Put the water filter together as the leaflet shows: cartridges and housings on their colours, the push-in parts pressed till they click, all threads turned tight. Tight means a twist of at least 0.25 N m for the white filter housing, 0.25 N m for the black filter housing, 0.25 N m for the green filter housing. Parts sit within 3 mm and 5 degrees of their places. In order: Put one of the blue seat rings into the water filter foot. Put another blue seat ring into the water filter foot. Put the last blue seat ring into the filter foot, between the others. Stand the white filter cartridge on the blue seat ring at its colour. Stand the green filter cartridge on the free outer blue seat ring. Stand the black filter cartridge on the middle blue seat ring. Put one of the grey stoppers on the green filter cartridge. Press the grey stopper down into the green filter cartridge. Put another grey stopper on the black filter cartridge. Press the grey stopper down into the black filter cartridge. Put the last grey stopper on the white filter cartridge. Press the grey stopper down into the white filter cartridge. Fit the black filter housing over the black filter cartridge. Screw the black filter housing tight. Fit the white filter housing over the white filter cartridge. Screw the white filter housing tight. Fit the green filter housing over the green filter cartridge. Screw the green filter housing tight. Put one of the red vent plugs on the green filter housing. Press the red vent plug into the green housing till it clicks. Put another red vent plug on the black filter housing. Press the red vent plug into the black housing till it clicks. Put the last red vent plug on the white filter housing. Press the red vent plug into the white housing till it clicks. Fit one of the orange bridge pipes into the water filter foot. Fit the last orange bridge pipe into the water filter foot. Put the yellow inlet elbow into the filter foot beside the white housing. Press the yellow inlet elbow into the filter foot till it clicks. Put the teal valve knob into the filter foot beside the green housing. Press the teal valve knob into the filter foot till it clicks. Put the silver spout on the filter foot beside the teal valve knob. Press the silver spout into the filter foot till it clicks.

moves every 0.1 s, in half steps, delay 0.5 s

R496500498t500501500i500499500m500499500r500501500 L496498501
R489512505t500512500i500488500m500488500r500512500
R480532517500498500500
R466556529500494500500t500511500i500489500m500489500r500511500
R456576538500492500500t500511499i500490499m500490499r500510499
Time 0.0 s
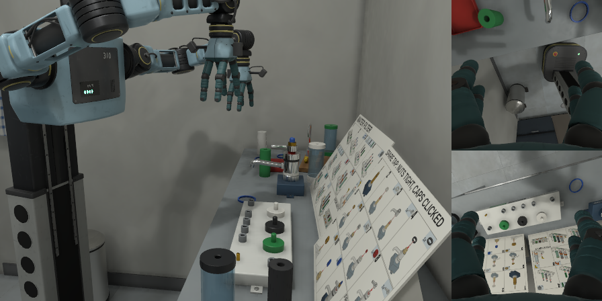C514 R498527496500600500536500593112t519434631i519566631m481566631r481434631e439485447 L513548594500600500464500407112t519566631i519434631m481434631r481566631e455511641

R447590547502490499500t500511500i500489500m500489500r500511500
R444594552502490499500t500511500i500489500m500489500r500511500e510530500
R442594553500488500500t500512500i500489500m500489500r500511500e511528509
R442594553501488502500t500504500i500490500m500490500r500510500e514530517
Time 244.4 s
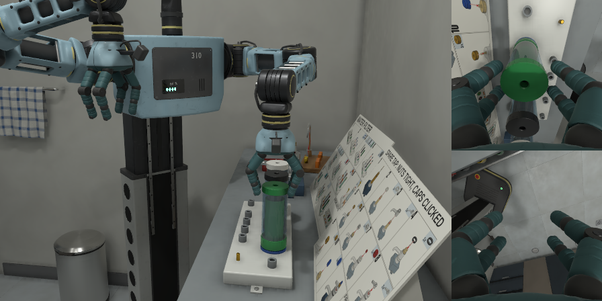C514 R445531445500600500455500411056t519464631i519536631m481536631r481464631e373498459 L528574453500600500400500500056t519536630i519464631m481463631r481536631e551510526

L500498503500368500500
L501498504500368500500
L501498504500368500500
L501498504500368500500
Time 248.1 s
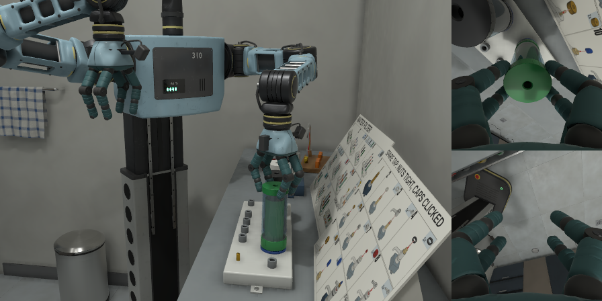C514 R445530445500600500455500411056t519464631i519536631m481536631r481464631e373498459 L528574453500600500560500420040t519529630i519473630m481472630r481530631e551510526

L492500503501626502500
L492500503501626502500
L493500505501626502500t499491498i501517495m501518495
L493500505500626500500
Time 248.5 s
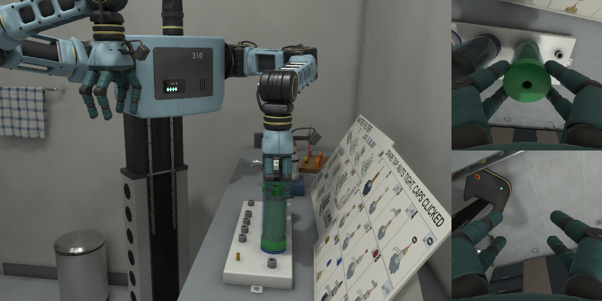C514 R445530445499600500455500411056t519464631i519536631m481536631r481464631e373498459 L529574453500600500487500401040t519528630i519472630m481471631r481530631e551510526

L493500505500626500500
L495500506500626500500
L496500505501626502500
L496500505501626502500
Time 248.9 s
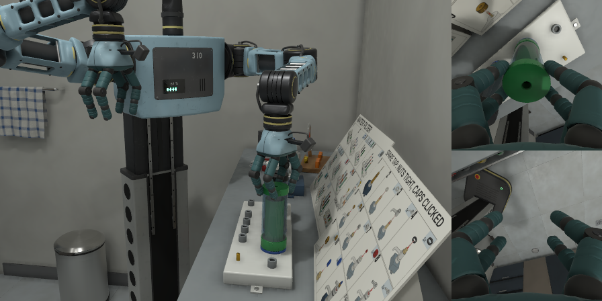C514 R445531445500600500455500411056t519464631i519536631m481536631r481464631e373498459 L528575453500600501422501438039t519527630i519472630m481470631r481529631e551511526

L496500505501626502500
L498500504501620502500
L498500504500584500500
hold
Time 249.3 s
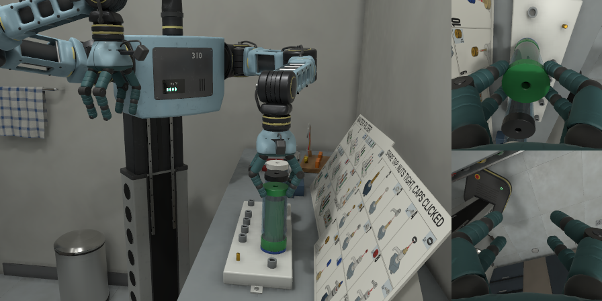C514 R445531445500600500455500411056t519464631i519536631m481536631r481464631e373498459 L528575452501600500402501520039t519527630i519471630m481470631r481529631e551511526

hold
hold
hold
Lt500496499i500509498m500509498r500491498
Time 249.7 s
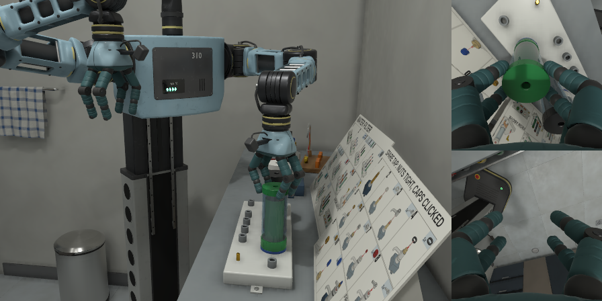C514 R445531445500600500455500411056t519464631i519536631m481536631r481464631e373498459 L528575453500600500435500576039t519527630i519472630m481470631r481529631e551511526

L498496504t499500500i500499500m500499500r500499500
L498486504t500502500i500498500m500498500r500502500
L498472504t500504500i500496500m500496500r500504500
L501448509500496500500t500507500i500494500m500495500r500506500
L504428517500486500500t500507501m500495500
L514422541500474500500m500498500r500503500
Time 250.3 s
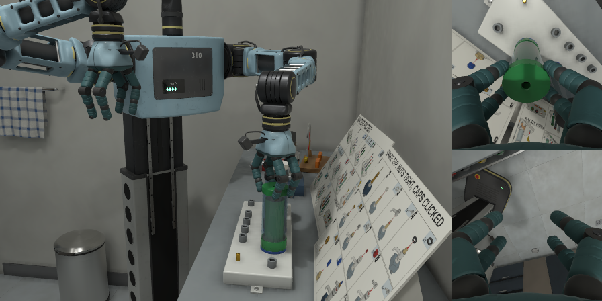C514 R445531445500600500455500411056t519464631i519536631m481536631r481464631e373498459 L528575453501600500449500586039t519527630i519471630m481470630r481530631e551512526

L525426566500464500500i500498501r500501500e552458549
L534442589501456502500e566464569
L537456601501454502500
L539468607501454502500
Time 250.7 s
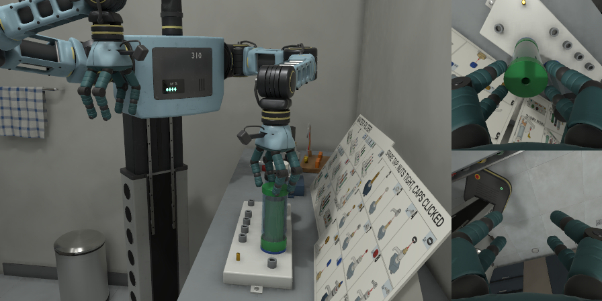C514 R445531445500600501455500411056t519464631i519536631m481536631r481464631e373498459 L528569453501600500448500586050t519532630i519467630m481465631r481534631e552508527

L540476609501454502500
L541484610503454500500
L541488610503454500500
L544492611503454500500
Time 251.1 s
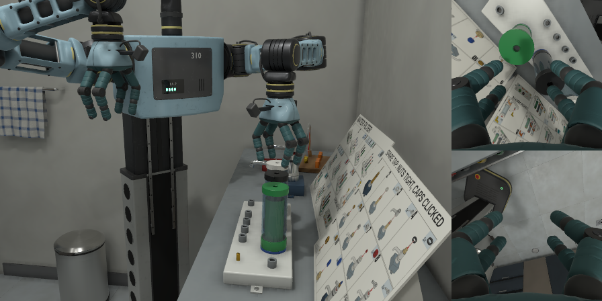C514 R445531445500600501455500411056t519464631i519536631m481536631r481464631e373498459 L531558462501600499433501574056t519536631i519464631m481464631r481536631e560502534

L544494611503454500500
L544496611503454500500
L544498611503454500500
L546502610503454500500e507506617
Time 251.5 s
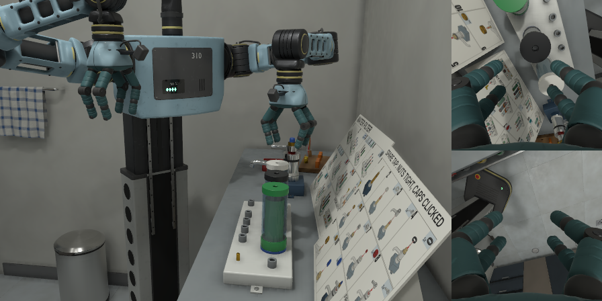C514 R445531445500600501455500411056t519464631i519536631m481536631r481464631e373498459 L540552483500600499413501550056t519536631i519464631m481464631r481536631e574500555

L546504610503454500500
L545506608503454500500
L545506608503454500500
L547508609503454500500
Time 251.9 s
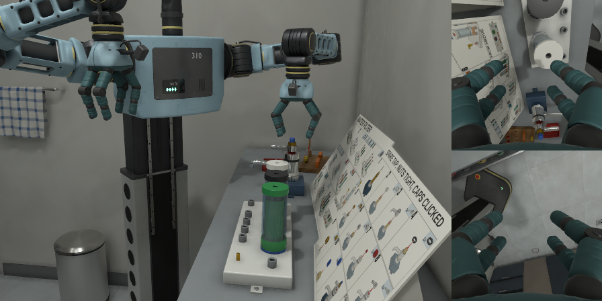C514 R445531445500600501455500411056t519464631i519536631m481536631r481464631e373498459 L548551502500600499403501523056t519536631i519464631m481464631r481536631e579501576

L549510607502454499500
L548512606502452499500
L548514606503452500500
L548516606503454500500
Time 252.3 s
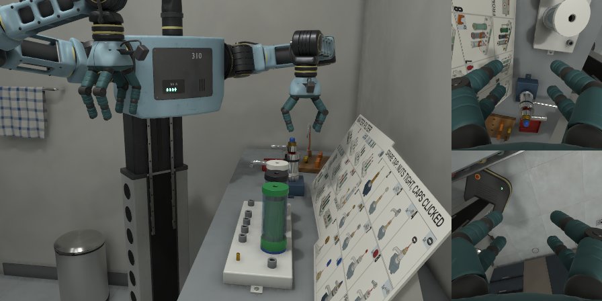C514 R445530445500600501455500411056t519464631i519536631m481536631r481464631e373498459 L556552521500600499400500495056t519536631i519464631m481464631r481536631e578504598

L549516605503454500500
L549518605502454499500
L551520603502454499500e424526569
L552522605502454499500
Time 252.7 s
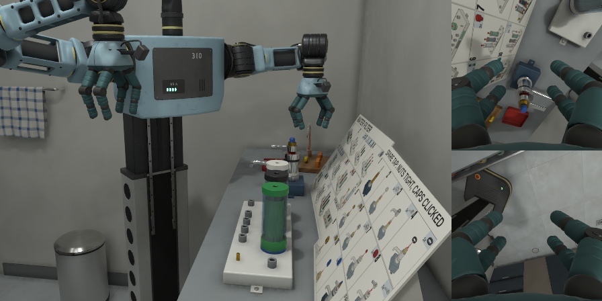C514 R445530445500600501455500411056t519464631i519536631m481536631r481464631e373498459 L564553538500600499404500471056t519536631i519464631m481464631r481536631e572508614

L553524602502454499500
L553528602502454499500
L553530600502454499500e443508533
L553532600502454499500e450508526
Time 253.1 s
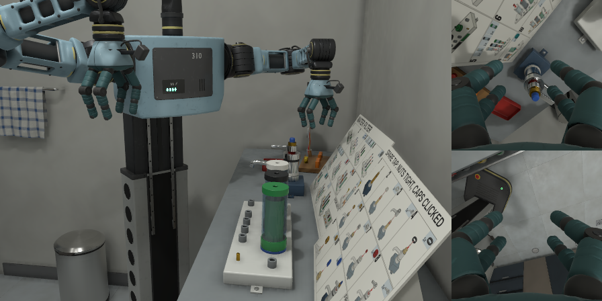C514 R445530445500600500455500411056t519464631i519536631m481536631r481464631e373498459 L573556556500600500417499445056t519536631i519464631m481464631r481536631e559512631

L553536600503454500500e459512519
L554540597502454499500
L554544594502454499500
L555550591502454499500
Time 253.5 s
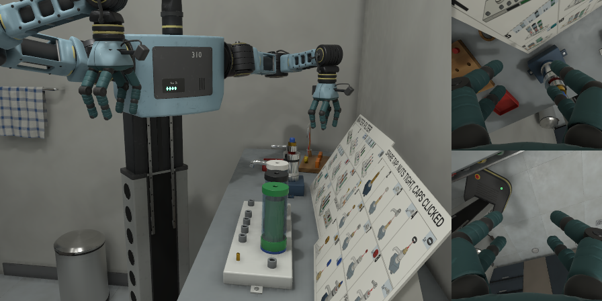C514 R445530445500600500455500411056t519464631i519536631m481536631r481464631e373497459 L584561576500600499438499421056t519536631i519464631m481464631r481536631e544516642

L554556590502454499500e494504502
L552564583502454499500e503508498
L548572579502454499500e507514495
L542582566502454499500
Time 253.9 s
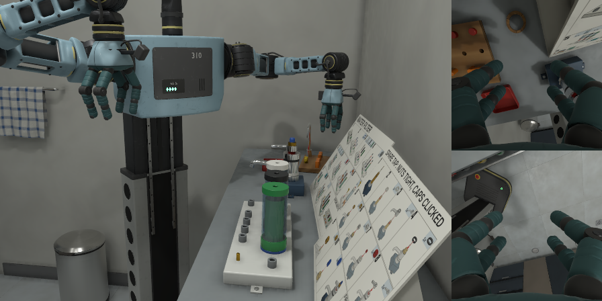C514 R445530445500600500455500411056t519464631i519536631m481536631r481464631e373498459 L593567591499600499460499409056t519536631i519464631m481464631r481536631e539517644

L534588555503456498500
L524584537503462498500
L513570522503470498500
L505544511500482497500e508512494
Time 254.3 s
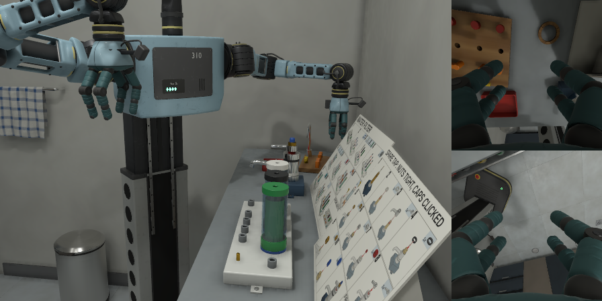C514 R445530445500600500455500411056t519464631i519536631m481536631r481464631e373498459 L603576606499600499487499401056t519536631i519464631m481464631r481536631e537517645

hold
hold
hold
hold
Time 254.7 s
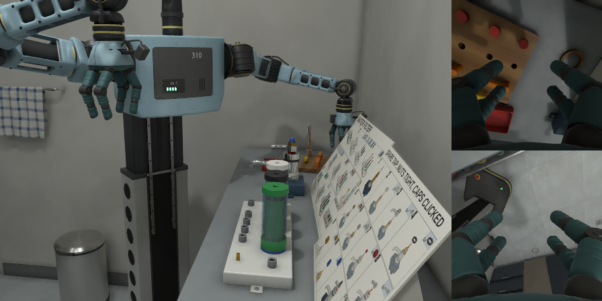C514 R445530445500600500455500411056t519464631i519536631m481536631r481464631e373498459 L610593616499600500516500401056t519536631i519464631m481464631r481536631e542519642

hold
hold
L497498500
L496498498
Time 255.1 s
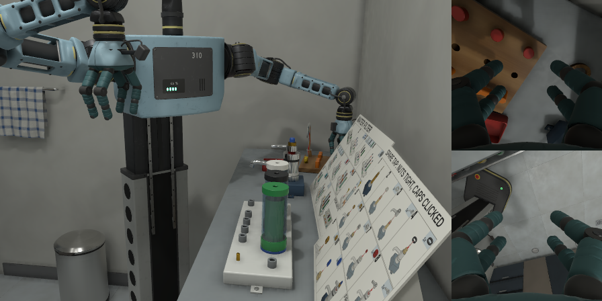C514 R445530445500600500455500411056t519464631i519536631m481536631r481464631e373498459 L611597617500600500521500402056t519536631i519464631m481464631r481536631e542521642

hold
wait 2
L499510498500486500500t499494500i500506500m500506501r500494500
L502520496500474500500t499488500i500512500m500512501r500488500
L503526493500466500500t500488500i500512500m500512500r500488500
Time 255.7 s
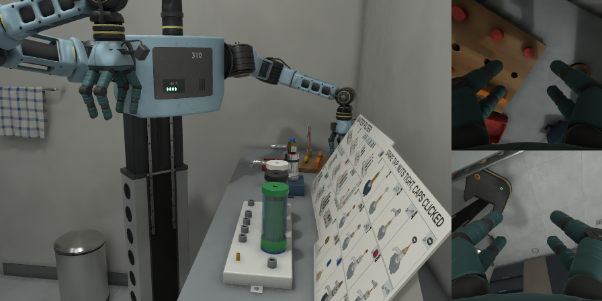C514 R445530445499600500455500411056t519464631i519536631m481536631r481464631e373498459 L611597617500600500521500402056t519536631i519464631m481464631r481536631e542521642

L503528493500466500500t500496500i500505500m500505500r500495500
L499534496500472500500t500496499i500508498m500507498r500493498
L498540497500482500500t500496500i500505500m500505500r500495500e511510492
L499540498502490499500t500496499i500507498m500507498r500494498e513510491
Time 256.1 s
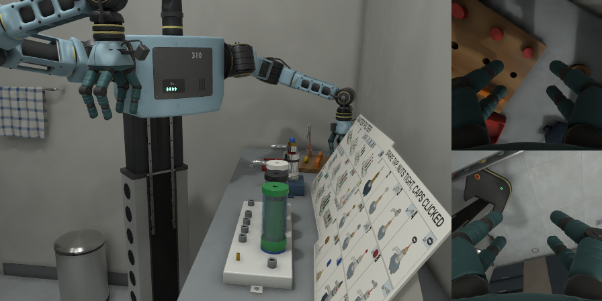C514 R445530445500600500455500411056t519464631i519536631m481536631r481464631e373498459 L611599616500600500528500404046t518531631i519468631m481468631r481532631e542521642

L500532500t500498501i500501501m500502501r500498501e511510492
L498520501t500497499i500506499m500505499r500495499
Lt500501501i500499501m500499501r500502501
Lt500500501r500501501
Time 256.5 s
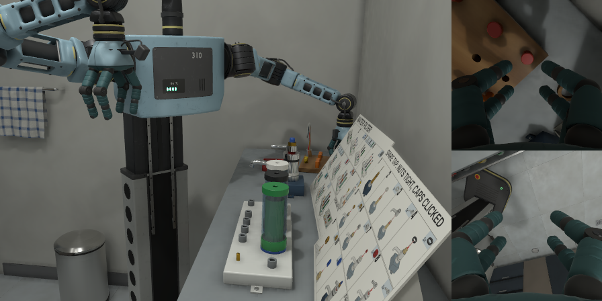C514 R445530445500600500455500411056t519464631i519536631m481536631r481464631e373498459 L611604615499600500544500410031t518524631i519476631m481476631r481524630e544521641

Lt500501501
hold
Lt500494500i500505500m500505500r500495500
Lm500505500
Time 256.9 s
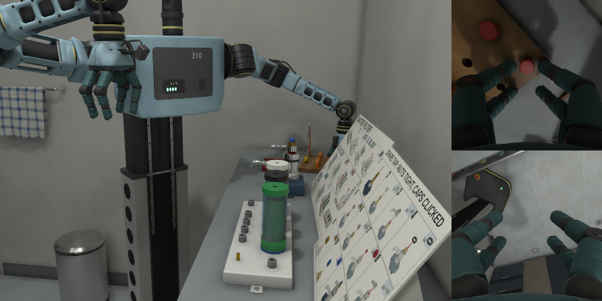C514 R445530445500600500455500411056t519464631i519536631m481536631r481464631e373498459 L611610615500600501547501412022t518520630i519481631m481481630r481519630e546522639

L497498500t500494500i500505500m500505500r500495500
Lt500494500i500505500m500505500r500495500
Lt500499499i500501500m500505500r500495500
Lm500505500r500495500
Lt500495498i500506498m500503499r500497499
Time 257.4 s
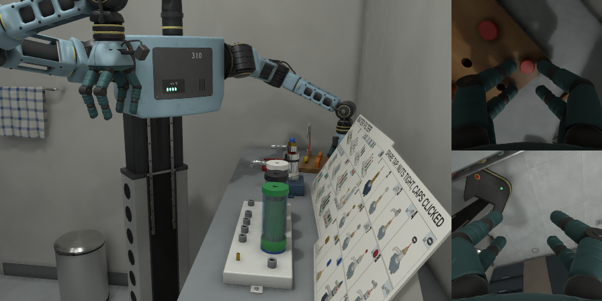C514 R445530445500600500455500411056t519464631i519536631m481536631r481464631e373498459 L611610615500600501546501411021t518518632i519481631m481481631r481519631e546522639

Lt500491498i500512496m500507497r500493497
L498498501t500488496i500517493m500511494r500488494
L498486501i500517493m500510495
L497470500
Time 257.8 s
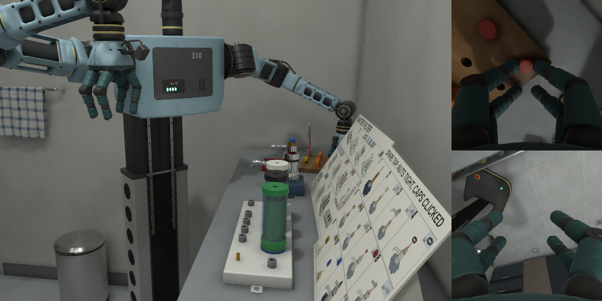C514 R445530445500600500455500411056t519464631i519536631m481536631r481464631e373498459 L611610615500600501546501411015t518515632i519483632m481487631r481513631e546522639

L494448499r500494497
L491430494e478494513
L479410481e468494518
L467396464498498501500
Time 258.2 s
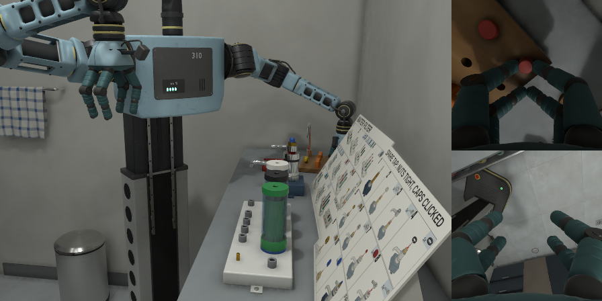C514 R445530445499600500455500411056t519464631i519536631m481536631r481464631e373498459 L611609615500600501546501411013t518513631i519484631m481494628r481506628e546522639

L453394447
L443400433500498500500e476488512
L435412421501496502500e481498508
L432422411
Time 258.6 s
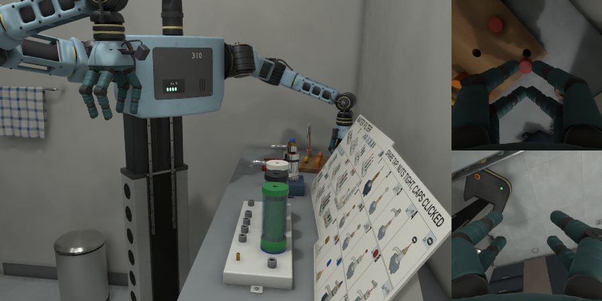C514 R445530445499600500455500411056t519464631i519536631m481536631r481464631e373498459 L610600614500600500546500411012t518513631i519484631m481494628r481506628e543521641

L430434405500496503500
L428442399e520496493
L428450394498498501500e531498488
L428456392498496501500e545496480
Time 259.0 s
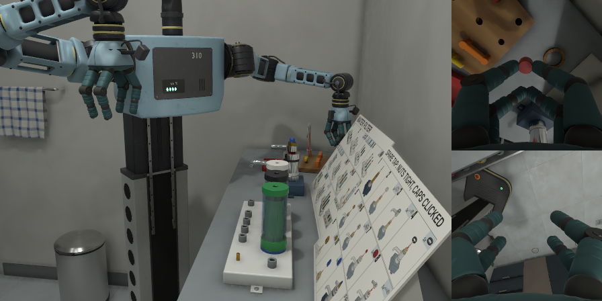C514 R445530445499600500455500411056t519464631i519536631m481536631r481464631e373498459 L602582604501600500547500412012t518513631i519484631m481494628r481506628e538519644

L429462389e561492469
L430466388e575488457
L432470384498498501500e586482444
L432472384498496501500e592474430
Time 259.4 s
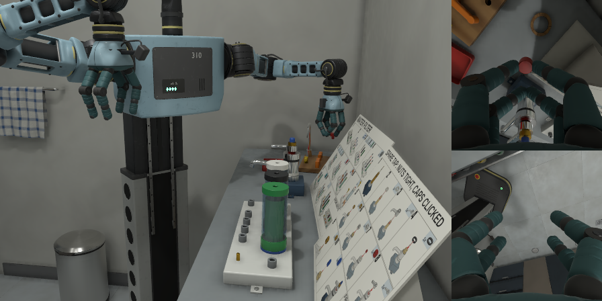C514 R445530445499600500455500411056t519464631i519536631m481536631r481464631e373498459 L590570587501600501549500413012t518513631i519484631m481494628r481506628e538518644

L434476383
L434478383497496502500
L435482380
L436484379498496501500
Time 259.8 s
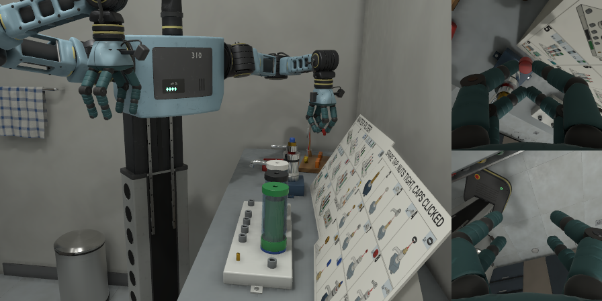C514 R445530445499600500455500411056t519464631i519536631m481536631r481464631e373498459 L576562565501600501551500414012t518513631i519484631m481494628r481506628e552516637

L438486377498496501500
L438488377e550456357
L439490376497496502500e533456352
L441490378
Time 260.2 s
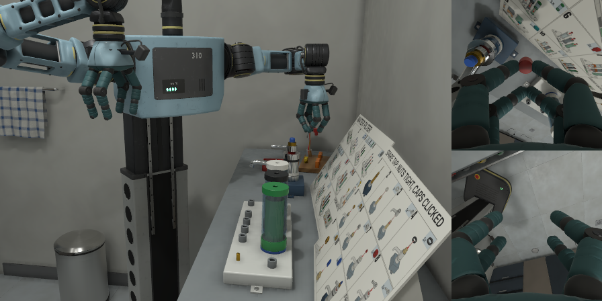C514 R445530445499600500455500411056t519464631i519536631m481536631r481464631e373498459 L566559546501600501553500415012t518513631i519484631m481494628r481506628e564512625

L442492377497496500500
L442494377
L443496374497496500500
L446498374
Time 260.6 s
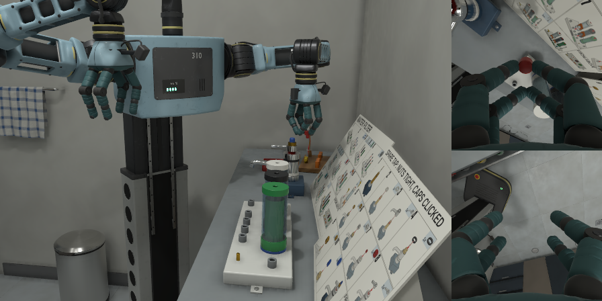C514 R445530445499600500455500411056t519464631i519536631m481536631r481464631e373498459 L555557525500600501554501416012t518513631i519484631m481494628r481506628e577504601

L446502374497496502500
L448504375
L448506375496496501500e436502381
L450508374e424504385
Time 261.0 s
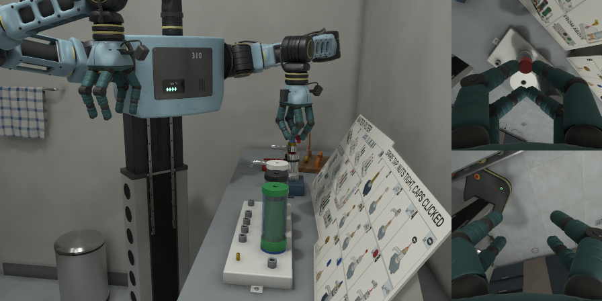C514 R445530445499600500455500411056t519464631i519536631m481536631r481464631e373498459 L545555502501600501556500417012t518513631i519484631m481494628r481506628e578498574

L451512375496496498500e413510390
L455518380e405516400
L461526400e412526418
L470530423497498500500e425526443
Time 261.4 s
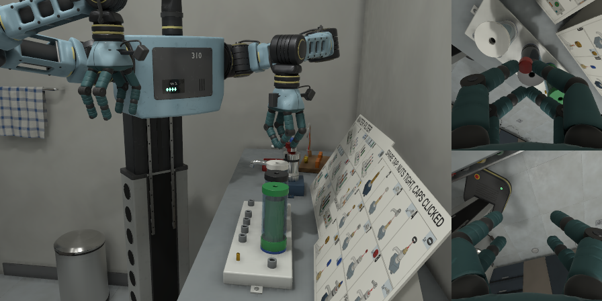C514 R445531445499600500455500411056t519464631i519536631m481536631r481464631e373498459 L534556477499600501558501418012t518513631i519484631m481494628r481506628e568497545

L484522457t500491497i500518492
L495510482
hold
L500500503497500500500
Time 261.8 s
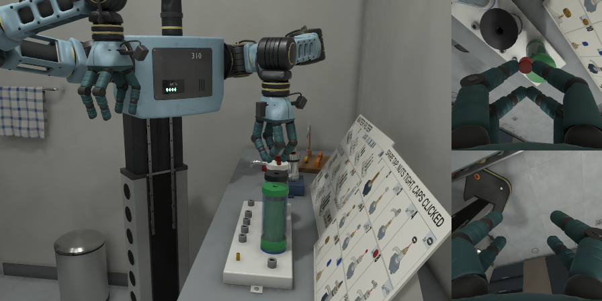C514 R445531445500600500455500411056t519464631i519536631m481536631r481464631e373498459 L526559455500600501559501419012t518513631i519484631m481494628r481506628e552500527

hold
hold
hold
hold
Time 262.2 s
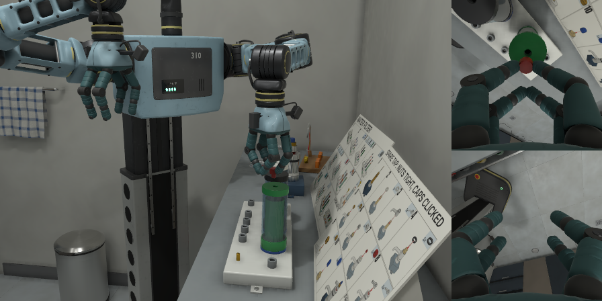C514 R445531445500600500455500411056t519464631i519536631m481536631r481464631e373498459 L524562449500600501560501420012t518513631i519485631m481494628r481506628e546502523

L503498505
hold
hold
hold
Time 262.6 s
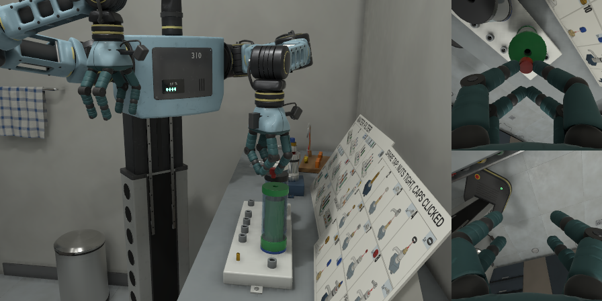C514 R445531445500600500455500411056t519464631i519536631m481536631r481464631e373498459 L523562449500600500560500420012t518513631i519485631m481494628r481506628e546502523

L505510507
L507520507
L507526507
L506524505
L501522504
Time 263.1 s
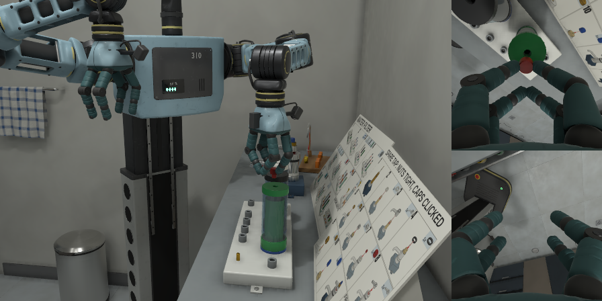C514 R445531445500600500455500411056t519464631i519536631m481536631r481464631e373498459 L524562450500600500560500420012t518513631i519485631m481494628r481506628e546502523

L500520503
L500512503
L501508504
hold
